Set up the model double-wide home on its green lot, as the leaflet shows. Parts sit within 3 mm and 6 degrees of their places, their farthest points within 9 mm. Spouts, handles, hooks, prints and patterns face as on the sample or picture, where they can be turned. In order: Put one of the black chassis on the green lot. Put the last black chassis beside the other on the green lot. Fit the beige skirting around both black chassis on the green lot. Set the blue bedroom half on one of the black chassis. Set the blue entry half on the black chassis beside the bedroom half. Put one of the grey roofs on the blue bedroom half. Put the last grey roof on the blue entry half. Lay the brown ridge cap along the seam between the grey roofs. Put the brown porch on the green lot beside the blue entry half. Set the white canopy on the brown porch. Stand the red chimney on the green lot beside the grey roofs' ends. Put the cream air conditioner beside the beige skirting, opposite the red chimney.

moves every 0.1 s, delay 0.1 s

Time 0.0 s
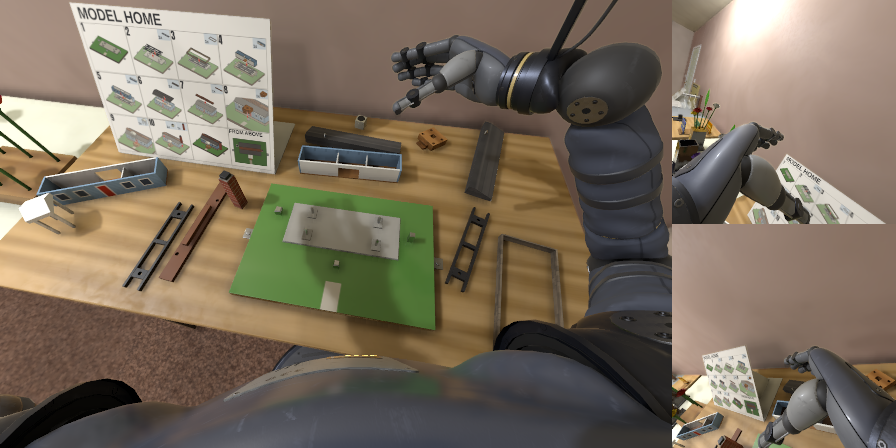C560 R523554339409541510511500599096t515488623i521606624m504606625r487607622l472604602e611593280 L403515315530538588579542455096t515512623i521394624m504394625r487393622l472396602e365574242

hold
Lm500502500
Li498500500m500519499r500511501l500502501
Li496500500m500544485r500542494l502524507
Li495500500m502555462r502563467l506554496
Lm502541456r503551448l507561468
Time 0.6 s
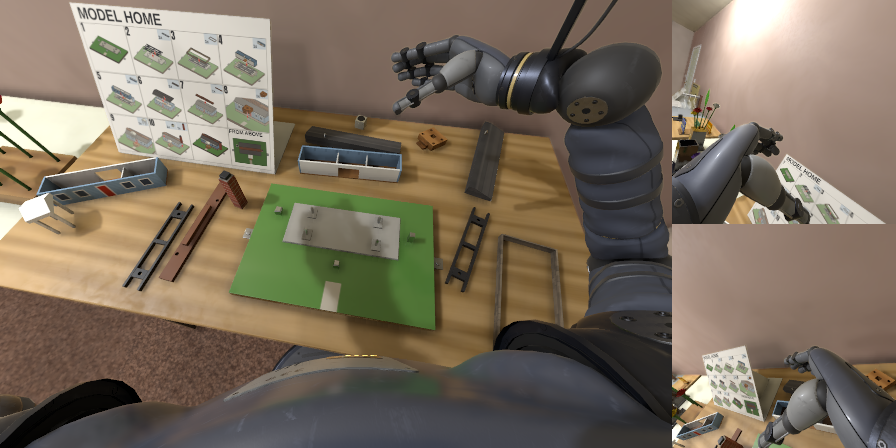C560 R523554339409541510511500599096t515488623i521606624m504606625r487607622l472604602e611593280 L403515315530538588579542455086t515512623i518395624m504428617r487423620l473411608e365574242

Li498500500m502518469l505539455
Ll501511465
Lm500501494l500500486
Lm500500495r500499495l501500495
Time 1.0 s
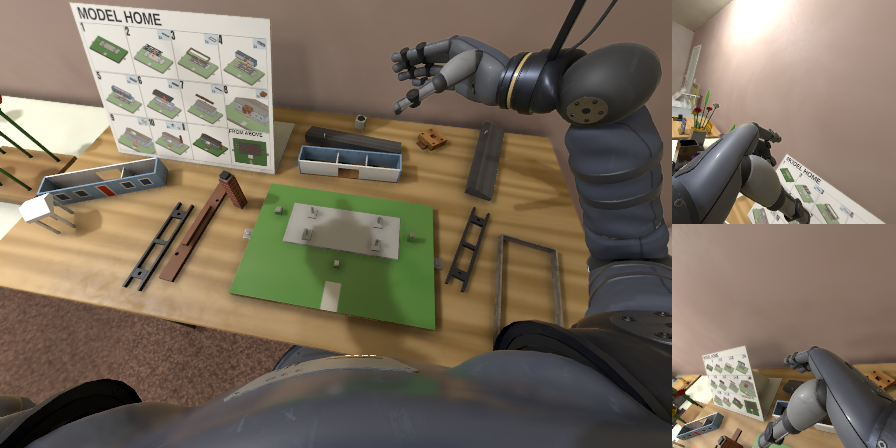C560 R523554339409541510511500599096t515488623i521606624m504606625r487607622l472604602e611593280 L403515315530538588579542455071t515512623i516395624m506457578r490461571l478462564e365574242

R500498500 L500498500l501499496
R500494500e500494500 L500494500r500500498l501500498e500494500
R500489500e500489499 L500489500r500500499l500499499e501490500
R500484500e500484499 L500484499e501485500
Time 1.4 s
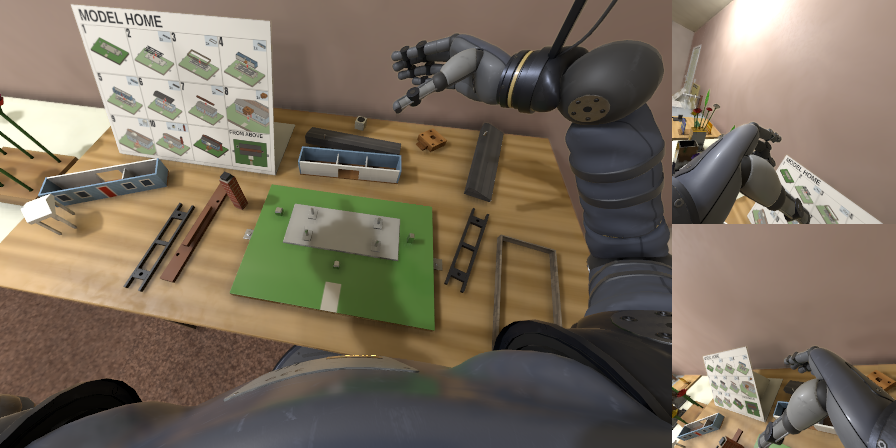C560 R523553339409541510511500599096t515488623i521606624m504606625r487607622l472604602e611594280 L402515315530538588579542455072t515512623i515395624m506457574r490460567l479462560e365574242

R500480499e500480500 L500480499e500480500
R500476500e500477502 L500475500e498474500
R500475500e500476503 L500474500e498472499
R500476500e500477502 L501476500e499475499
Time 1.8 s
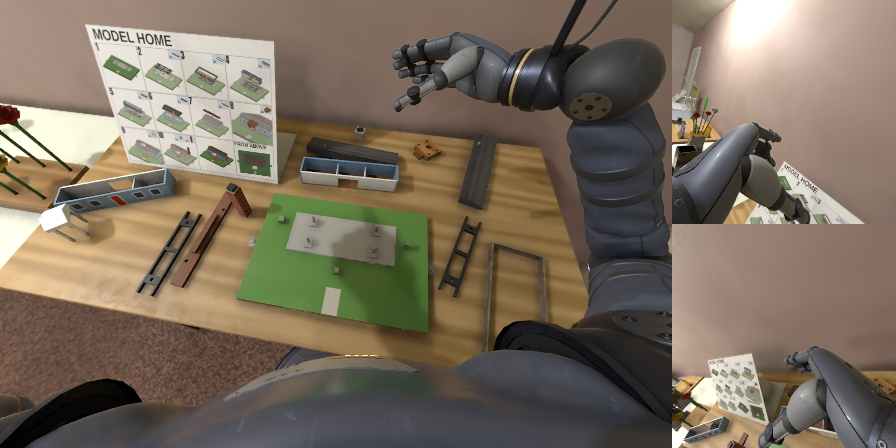C560 R523552339409541510511500599096t515488623i521606624m504606625r487607622l472604602e611594281 L402514315529538588579542455072t515512623i515395624m506457574r490460566l479461560e364573242

R500478500e500478500 L501479500e500479500
R500478500e500478500 L500478500e500479500
R500478500e500479500 L500478500e500478500
R500478500e500479500 L500478500e500479500
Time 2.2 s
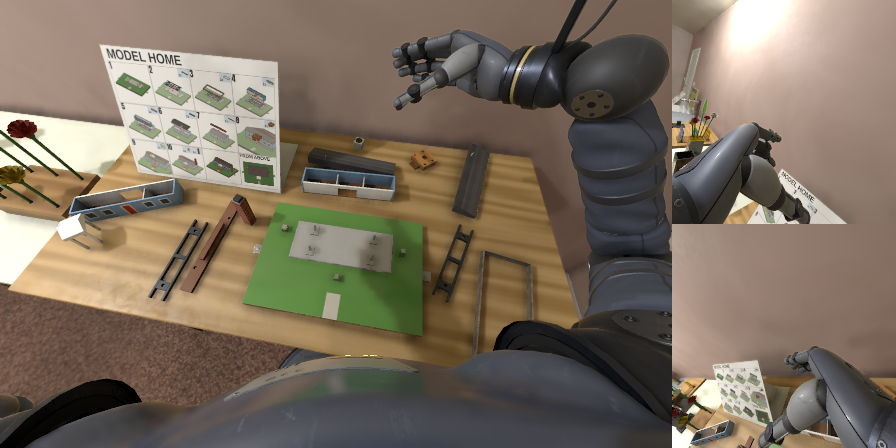C560 R523552339409541510511500599096t515488623i521606624m504606625r487607622l472604602e611593281 L403513315530538588579542455072t515512623i515395624m506457574r490460566l479461560e364572242

R500479500e500479500 L500479500e500480501
R500481500e501480499 L500481500e501482501
R500481500e500481499 L500481500e500481500
R500480500e500480499 L500480500e500480500
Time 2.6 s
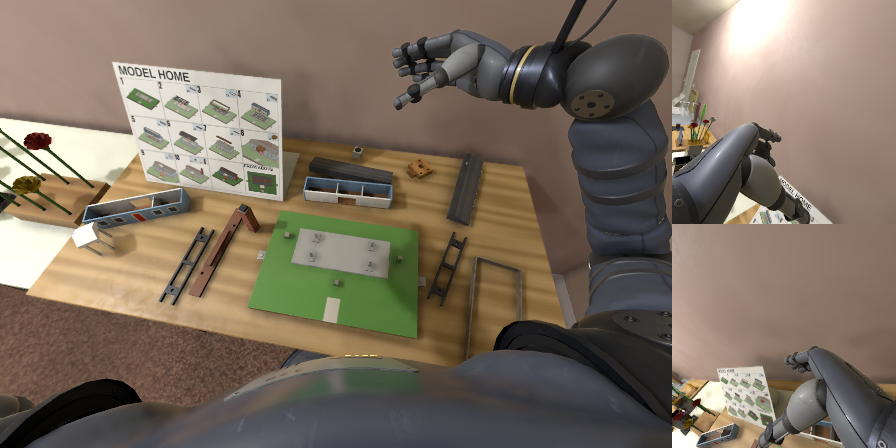C560 R523552339409541510511500599096t515488623i521606624m504606625r487607622l472604602e611593281 L403514315530538588579542455072t515512623i515395624m506457574r490460566l479461560e364572242

R500479499e500479500 L500479500e500479500
R500479499e500479500 L500479499e500479500
R501479500e500480500 L500479499e500480500
R501480500e500480500 L500480500e500480500
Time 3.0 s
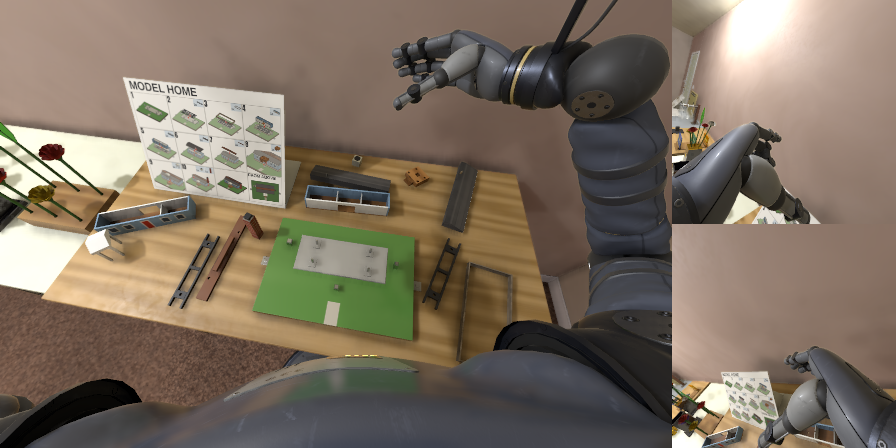C560 R523552339409541510511500599096t515488623i521606624m504606625r487607622l472604602e611593281 L402513315530538588579542455072t515512623i515395624m506457574r490460566l479461560e364572242

R500481500e500481500 L501481500e500481500
R500482500e500482499 L500482500e501483500
R500486500e500484496 L500486500e503488501
R500491500e500489496 L500491500e503493501
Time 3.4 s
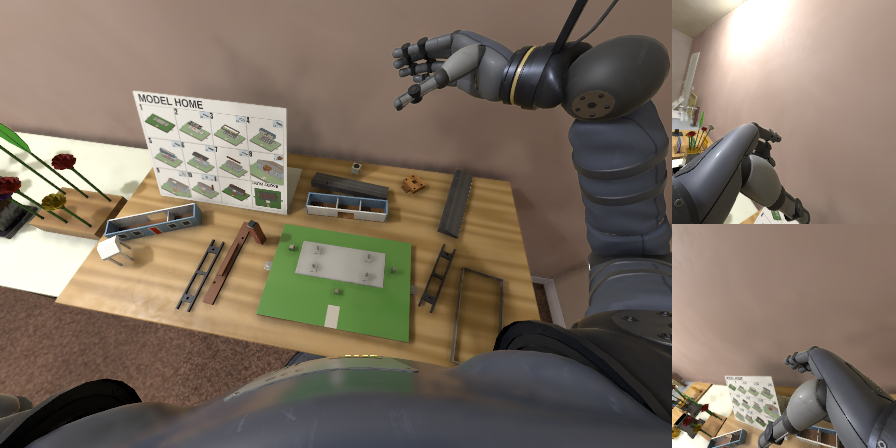C560 R523552339409541510511500599096t515488623i521606624m504606625r487607622l472604602e611593281 L402514315530538588579542455072t515512623i515395624m506457574r490460566l479461560e364573242

Re500495498
R500499500
hold
hold
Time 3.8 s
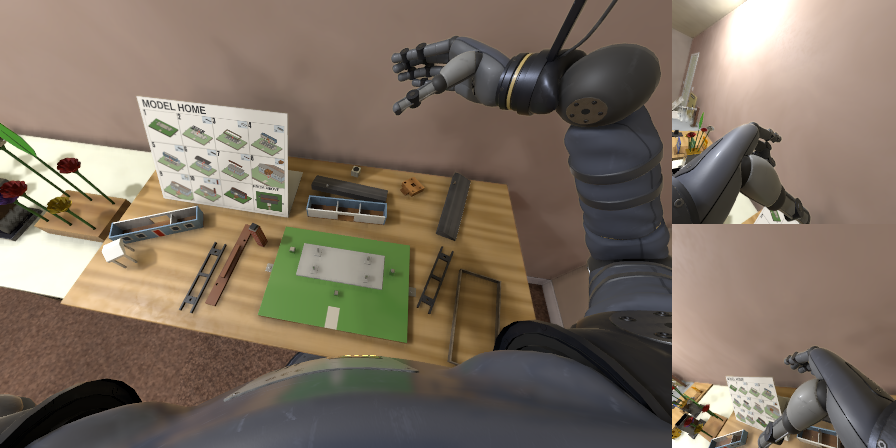C560 R523554339409541510511500599096t515488623i521606624m504606625r487607622l472604602e612593280 L403515315530538588579542455072t515512623i515395624m506457574r490460566l479461560e365574242

hold
L500502500498502501500t500496501i500504501
L499506501495505501500t500488501i500511501
L498513502491508502500i500512501
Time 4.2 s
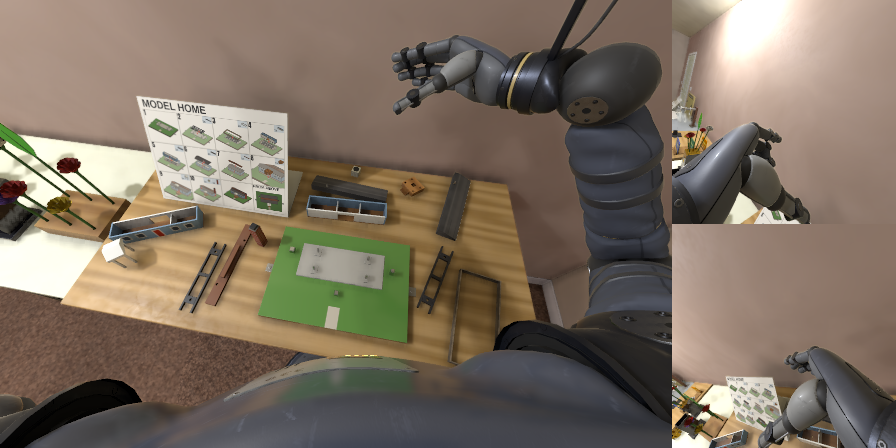C560 R523554339409541510511500599096t515488623i521606624m504606625r487607622l472604602e611593280 L403516315531540586577542452068t515510624i516397625m506457574r490460566l479461560e365574242

L497521502489510504500t500488499i500513495
L497532501488512505500t500490494i500513488
L497542500488513506500t500487486i500513483
L498548499489512507500t501489484i501511487
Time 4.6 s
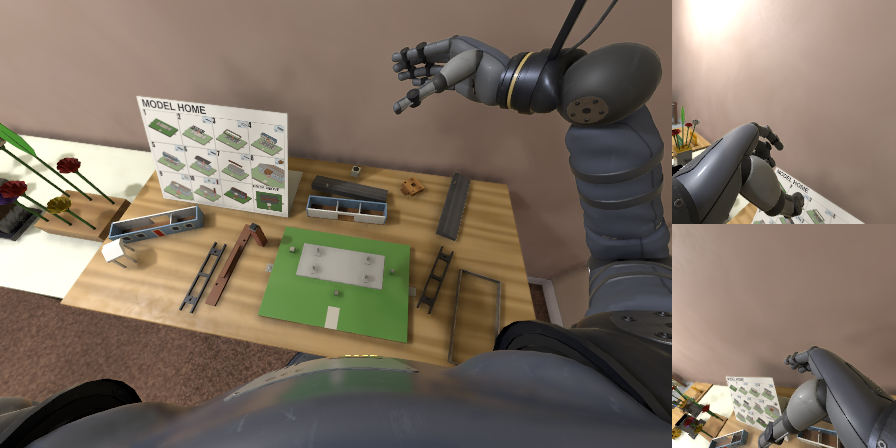C560 R523553339409541510511500599096t515488623i521606624m504606625r487607622l472604602e612593280 L402528315541556572565537434041t515493621i516417617m506457574r490460566l479461560e367581241

L500550498491510508500t501490488i501510494
L501550497492509508500t501488494i501510499
L502550497492509507500i501510500
L502551497493509507500t501489499i501505500
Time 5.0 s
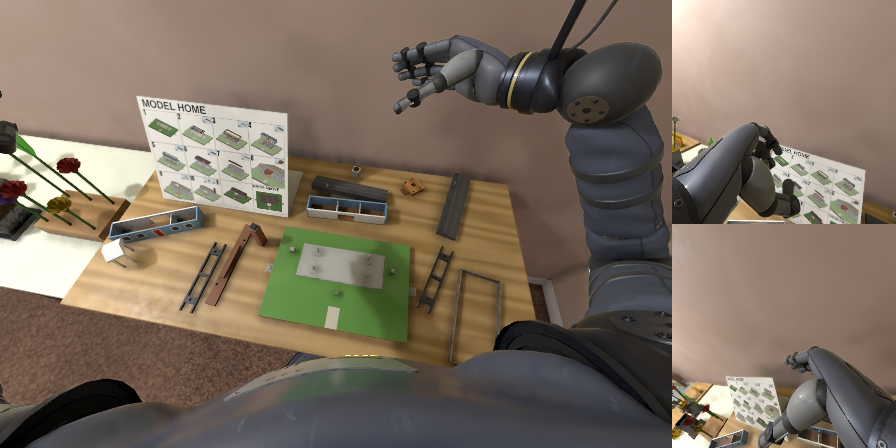C560 R523553339409541510511500599096t515488623i521606624m504606625r487607622l472604602e612593280 L402551314544570557550533420020t517479607i517431608m506457574r490460566l479461560e376597236

L502551497493509508500t500497501i500501500
L503550497493509509500t499503500i500502499m500500499r500500498l500500498
L503550497492509509500t500503500i500502500m500500501r500500499l500500499
L503550497492509509500t500498499m500500501
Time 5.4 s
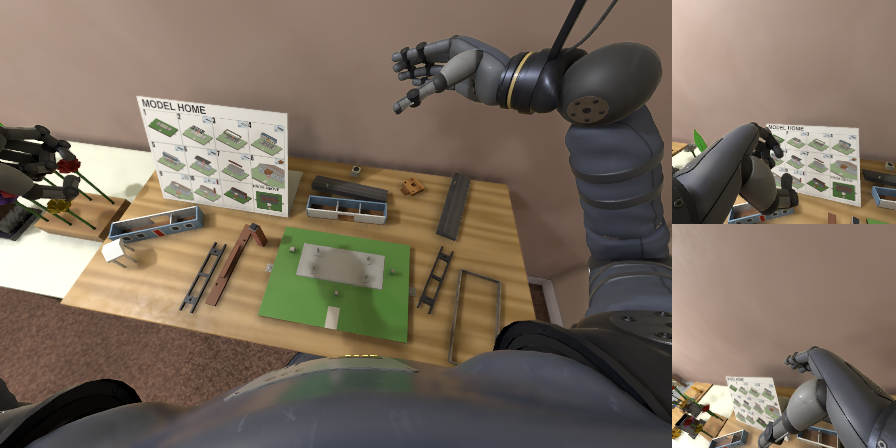C560 R523553339409541510511500599096t515488623i521606624m504606625r487607622l472604602e612593280 L403574312542580542534529411014t516475607i517434607m506457573r490460565l479461559e386609226

L503551497493508509500t501496500r500500501l500500501
L503551497493508509500t501496500
L504551497492509509500t500499499i500503499m500499499l501500500
L504551497493509509500t500498500i500501500m500499500l501500500e511505483
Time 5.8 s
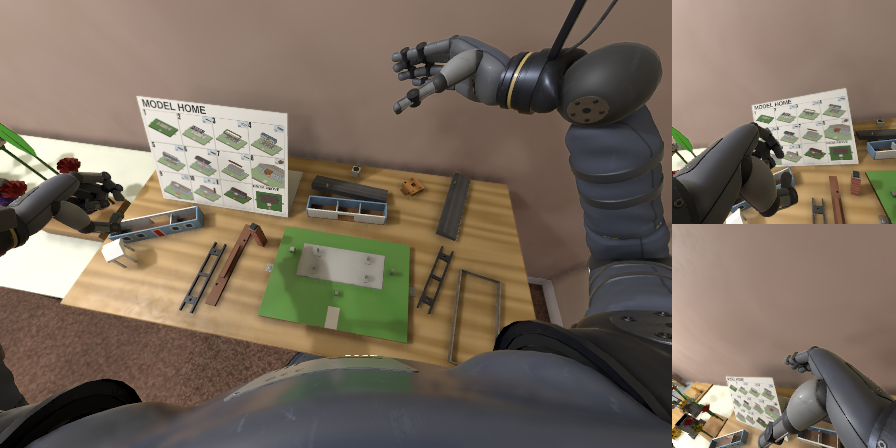C560 R523553339409541510511500599096t515488623i521606624m504606625r487607622l472604602e612593280 L404598310535590527518522404010t517472606i518435608m506457574r490460566l479461560e392614216

L503551497493508509500t500499499i500502499e512504485
L504550496493508509500t500499500i500499500m500500501e509502486
L504550496494509510500
L504551497495509510500t500500501
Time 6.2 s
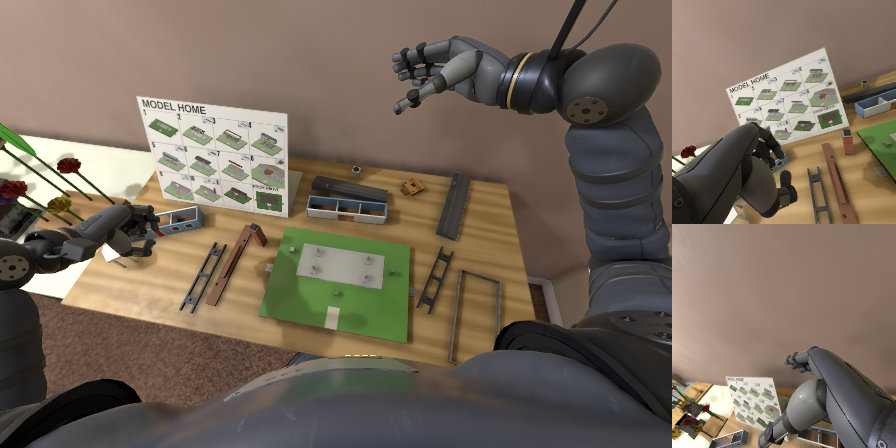C560 R523554339409541510511500599096t515488623i521606624m504606625r487607622l472604602e612593280 L405621308525596513502513401009t517470606i518436607m506456574r490460566l479461560e397615208

L504551497495508509500
L505551496496508509500
L505551496496509510500
L504549496497508509500
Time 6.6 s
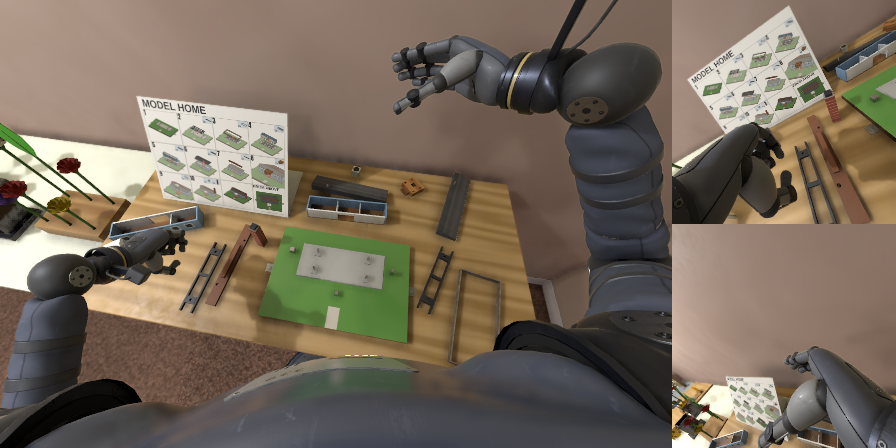C560 R523554339409541510511500599096t515488623i521606624m504606625r487607622l472604602e612593280 L407644306512599504488505401009t517470607i518436607m506456574r490460566l479461560e399615204

L504544497498507508500e509505497
L503533498499505506500e509505499
L502521499500504504500
L501511499500502502500
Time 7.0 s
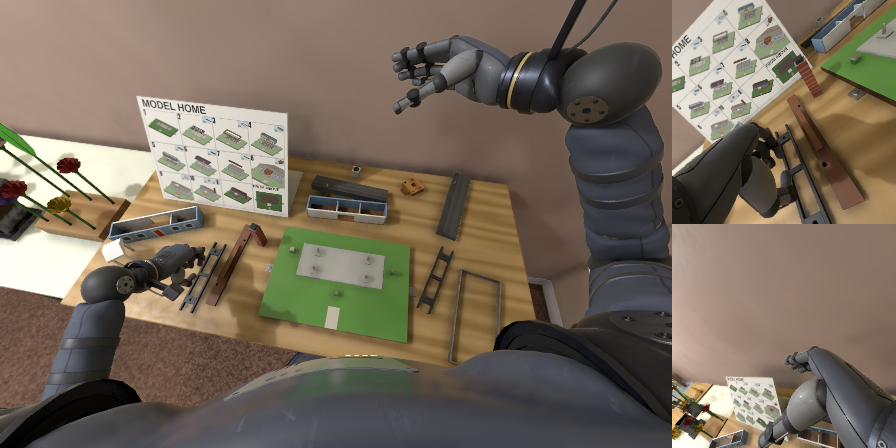C560 R523553339409541510511500599096t515488623i521606624m504606625r487607622l472604602e612593280 L408661305501600500478500403009t517470607i518436607m506456574r490460566l479461560e402617203

hold
hold
hold
hold
L500507501
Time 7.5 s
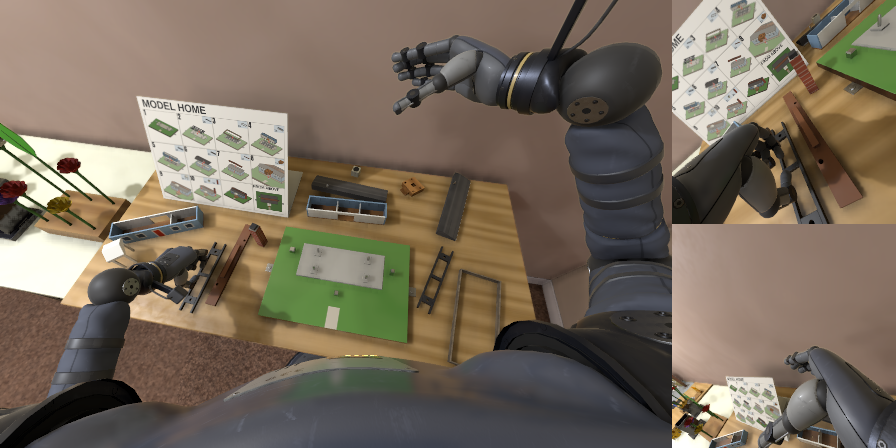C560 R523554339409541510511500599096t515488623i521606624m504606625r487607622l472604602e612593280 L408663305500600500477500403009t517470607i518436607m506456574r490460566l479461560e403617203

L500514501
L500516501
L500513500
L500507500
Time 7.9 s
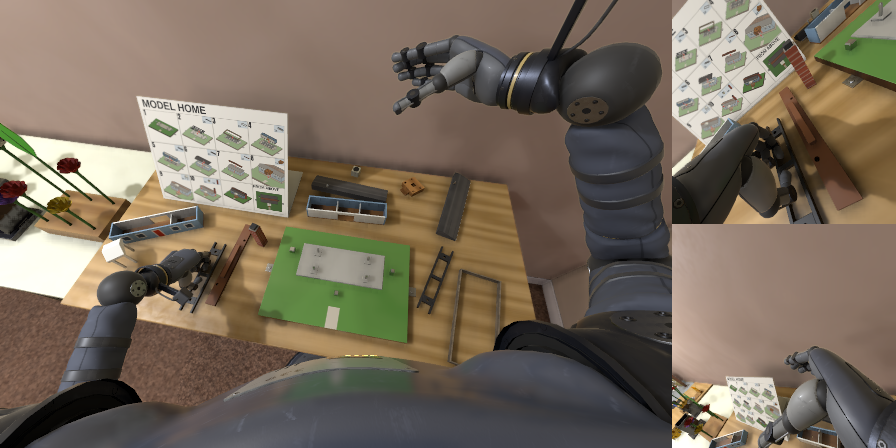C560 R523554339409541510511500599096t515488623i521606624m504606625r487607622l472604602e612593280 L408669305500600500477500403009t517470607i518436607m506456574r490460566l479461560e404618203

L500502500
hold
Lt500496500i500504501
Lt500495500
Li500505500
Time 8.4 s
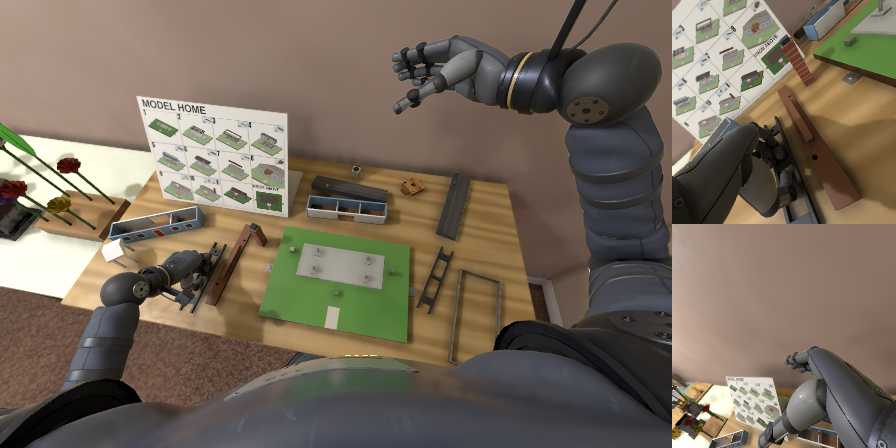C560 R523554339409541510511500599096t515488623i521606624m504606625r487607622l472604602e612593280 L408670305500600500477500403006t517468607i518437608m506456574r490460566l479461560e404618203

Li501506500
Li501506500
Lt500499500i501506500
Lt500498500i500506499
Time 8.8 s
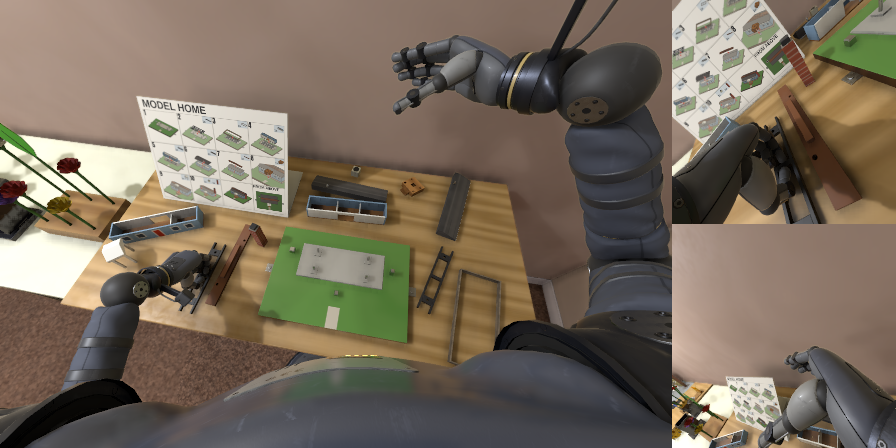C560 R523554339409541510511500599096t515488623i521606624m504606625r487607622l472604602e612593280 L408670305500600500477500403000t517465607i519444609m506456574r490460566l479461560e404618203

Lt500501499i500502499
Lt501498498i501503498m500500498r500500498l500500499
Lt501496497i501504497m500500497r500500497l500500497
Lm500500497
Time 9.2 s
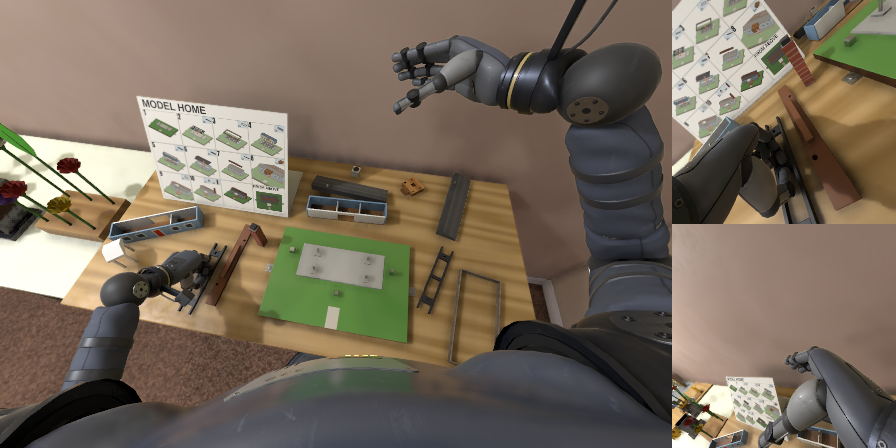C560 R523554339409541510511500599096t515488623i521606624m504606625r487607622l472604602e612593280 L408670305500600500477500403000t518465606i519446608m506456573r490460565l479461559e404618203

Lt500495498i500505497m500500497r500500497l501500497
Lm500500497r500500497
Lm500500497r500500497l501500498
Lm500500497r500500497l500500498
